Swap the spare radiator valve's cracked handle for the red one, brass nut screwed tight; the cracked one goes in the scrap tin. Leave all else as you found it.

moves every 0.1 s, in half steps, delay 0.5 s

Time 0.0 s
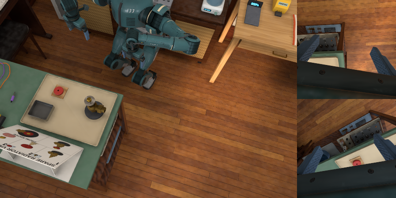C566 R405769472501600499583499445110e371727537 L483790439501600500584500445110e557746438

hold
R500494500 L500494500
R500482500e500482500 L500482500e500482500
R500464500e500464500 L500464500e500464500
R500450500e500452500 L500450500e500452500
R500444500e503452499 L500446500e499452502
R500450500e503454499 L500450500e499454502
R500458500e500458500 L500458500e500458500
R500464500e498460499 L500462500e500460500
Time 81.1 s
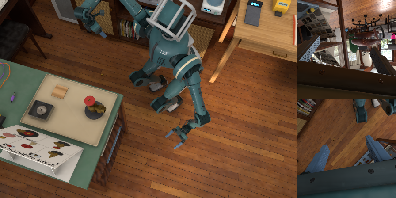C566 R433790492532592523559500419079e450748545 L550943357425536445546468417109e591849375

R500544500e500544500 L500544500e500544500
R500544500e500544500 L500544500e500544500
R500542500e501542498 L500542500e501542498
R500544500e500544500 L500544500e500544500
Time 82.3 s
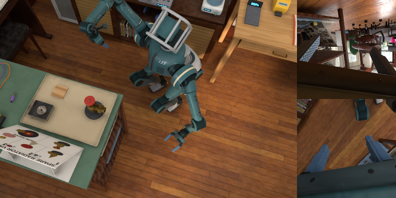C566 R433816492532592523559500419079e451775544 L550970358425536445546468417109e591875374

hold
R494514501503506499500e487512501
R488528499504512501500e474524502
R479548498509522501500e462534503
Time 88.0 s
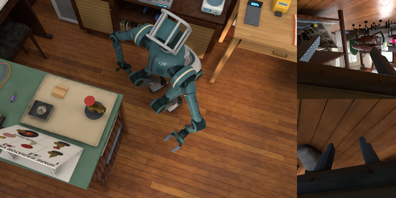C566 R467999550537592514454505589053e443880557 L550971357425536445546468417109e591877374

B501496504
B501492509
B502488514
B503483519
B504479523
B504476527
B505473531
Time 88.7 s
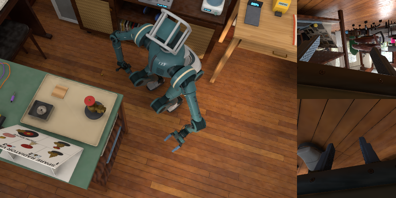C566 R466999550537592515453505588053e441880557 L550971358425536444546468417109e591877375

B506470534
B506467537
B507465540
B507463542
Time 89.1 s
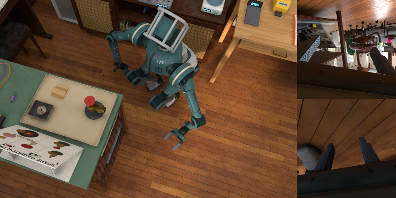C566 R456999551536592517447505585053e431880556 L553971365429536439552468421109e593877384

B508462543
B507461545
B508460546
B508461545
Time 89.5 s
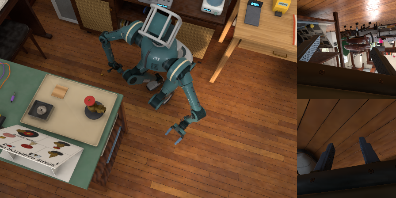C566 R442999551534592521439505579053e414880553 L555971374435536433559468426109e593877400

B508461544
B507462543
B507463541
B507466539
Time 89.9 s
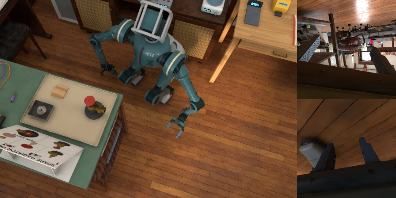C566 R420999548531592525429505570053e394880547 L558971390445536424569468435109e592877418

B506468537
B505471534
B505473530
B504477526
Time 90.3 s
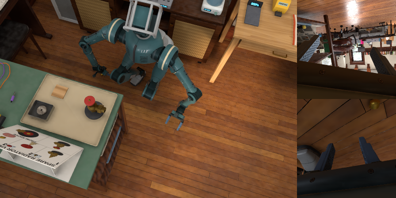C566 R401999542527592529420505560053e376880538 L558971403455536418576468444109e588877435

B504481522
B503485518
B502488513
B501492508
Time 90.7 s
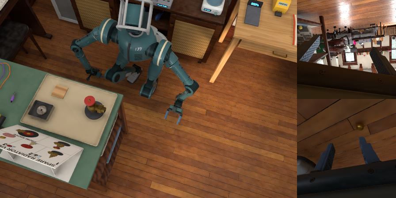C566 R389999537525592531415505553053e362880530 L557971412463536414581468451109e584877449

hold
hold
hold
R507512514499506502500
